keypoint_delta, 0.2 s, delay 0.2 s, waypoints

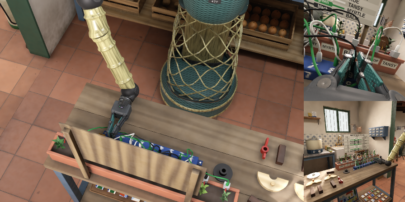R -182 1444 722, -32 1 -95, -95 0 32, 11. Base. Camera 2308, 0 85 52, 100 0 0

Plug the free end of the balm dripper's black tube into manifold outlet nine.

R499499500491503503511503496 B500500500
